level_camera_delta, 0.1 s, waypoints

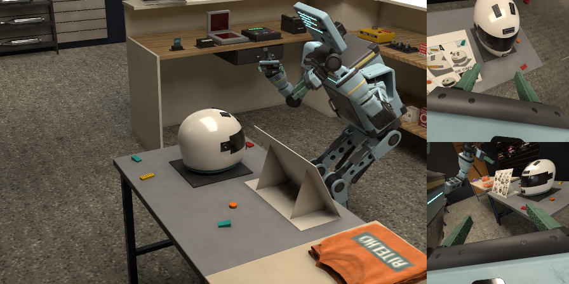R 325 881 2821, 3 7 -100, -100 3 -3, 110. L 357 774 2169, -72 69 7, 10 0 100, 70. Base. Camera 1139, 0 42 91, 100 0 0

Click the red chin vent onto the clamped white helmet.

R500500500 L500500500500500500500 B527434537
